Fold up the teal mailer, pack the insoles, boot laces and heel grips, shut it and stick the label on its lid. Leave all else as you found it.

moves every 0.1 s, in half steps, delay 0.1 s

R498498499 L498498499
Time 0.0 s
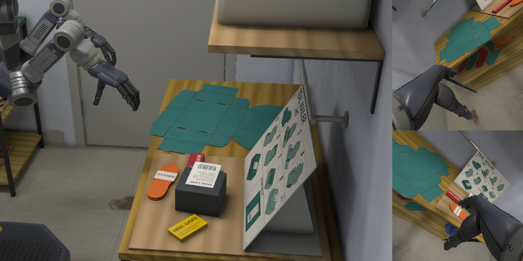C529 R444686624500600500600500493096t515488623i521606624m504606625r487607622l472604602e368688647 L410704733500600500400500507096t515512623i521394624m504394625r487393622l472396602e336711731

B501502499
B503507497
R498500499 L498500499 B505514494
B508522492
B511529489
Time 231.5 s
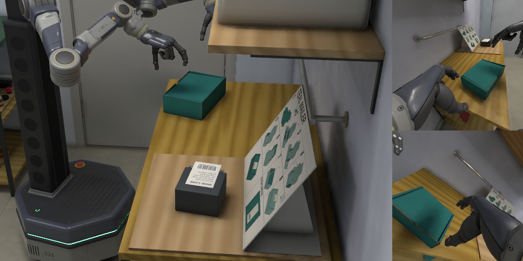C529 R479693710527596495594473481090t515494624i524600626m506599626r490540566l479539560e402671651 L512696782477583450440528575068t515492624i523410625m506409625r490460566l478461560e442690853

L474502525481512475500t500487500i500512500m500512500
L473502527479512474500t500490500i500512500m500512500
L472502529480512472500t500499500i500510500m500512500
L475502528480512472500t500499500i500505500m500505500e468524493
L475502528479512474500t500498500i500503500m500505500e472520493
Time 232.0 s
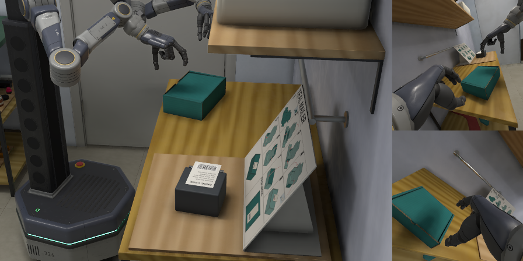C529 R479693710527596495594473481090t515494624i524600626m506599626r490540566l479539560e402671651 L507697788490578438457552574036t515478624i523428625m506426625r490460566l478461560e432698851

L475504528481512475500t500492499i500503499m500503499r500500499l501500499e476518490
L476504526481510475500t500499500i500501500m500502500r500500499
L476504526481510475500t500493499i500504499m500504499
L475504528480512472500t501485496i499508499m500508498r500500497l500500498
L475504528480512472500t500501500i500499500m500500501r500500501l500500501
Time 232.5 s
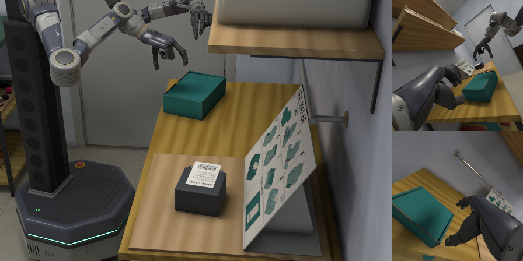C529 R479693710527596495594473481090t515494624i524600626m506599626r490540566l479539560e402671651 L500698796502565424483575564025t515473624i523433625m506432625r490460565l479461559e424704847

L480502521486510479500t500506501m500497501l500500501
L490500511494506490500r500500502
hold
L496498498500500500500
hold
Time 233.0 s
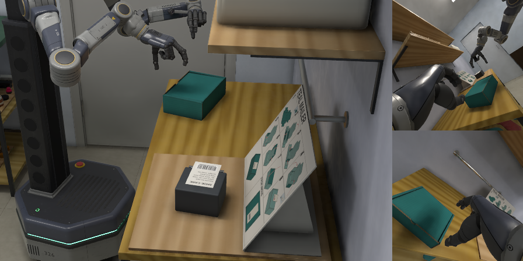C529 R479693710527596495594473481090t515494624i524600626m506599626r490540566l479539560e402671651 L497698800505557418497582557029t515475624i523431625m506431625r490460566l479461560e424705846

L498500499
B501499500
B503495498
L498498499 B506489496
B510483494
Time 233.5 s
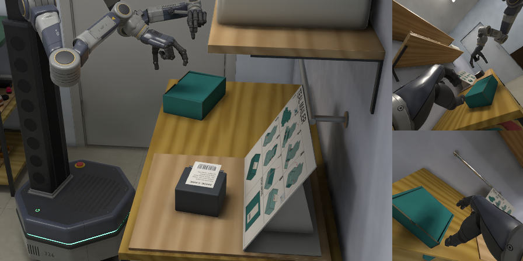C529 R479693709527596494594473481090t515494624i524600626m506599626r490540566l479539560e402671649 L498698798505557418497582557030t515475624i523431625m506431625r490460566l479461560e425705843

B515477493
B518471491
B521465489
B523461487
B526457485
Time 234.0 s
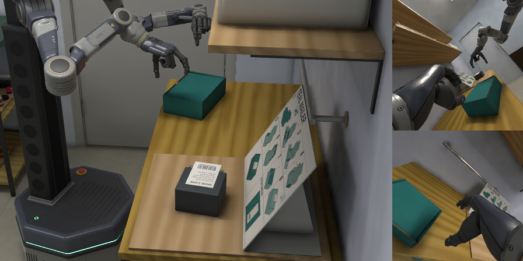C529 R481693687526596493594473478090t515494624i524600626m506599626r490540566l479539560e402671628 L503698776502557418499582557030t515475624i523431625m506431625r490460566l479461560e432705822

B528452484
B531448483
B533446482
B534443481
B535441481
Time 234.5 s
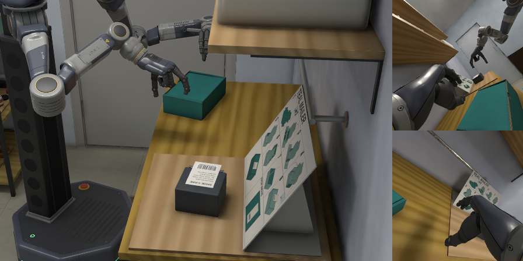C529 R482693648526596492592473472090t515494624i524600626m506599626r490540566l479539560e399671593 L509698735497557418502582557030t515475624i523431625m506431625r490460566l479461560e442705785

B536440480
B536439480
B536439480
B536439480
B535440480
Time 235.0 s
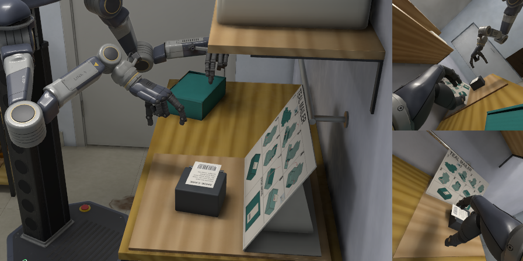C529 R481693606525596490590473466090t515494624i524600626m506599626r490540566l479539560e395671561 L514698691491557419506582557030t515475624i523431625m506431625r490460566l479461560e449705749

B534442481
B533445482
B532448482
B529451483
B527455485
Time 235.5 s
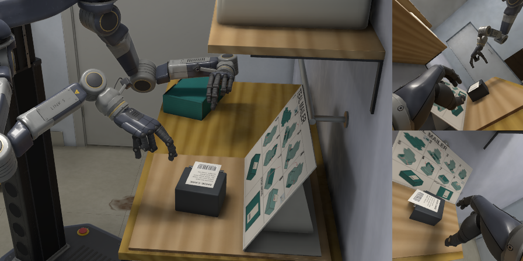C529 R475693558525596488587473458090t515494624i524600626m506599626r490540566l479539560e385671517 L515698640485557420511582556030t515475624i523431625m506431625r490460566l479461560e456705700

B524459487
B522464488
B519470490
B515476492
B511481494
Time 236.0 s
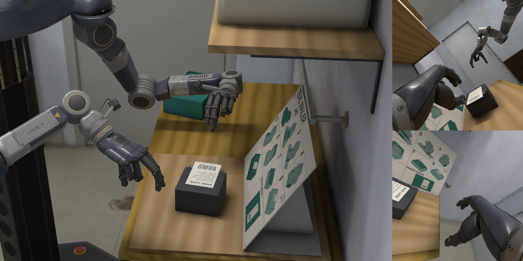C529 R470693532524596487585473455090t515494624i524600626m506599626r490540566l479539560e380671498 L514698612482558420513582556030t515475624i523431625m506431625r490460566l479461560e457705679

B508486495
B505493497
hold
hold
hold
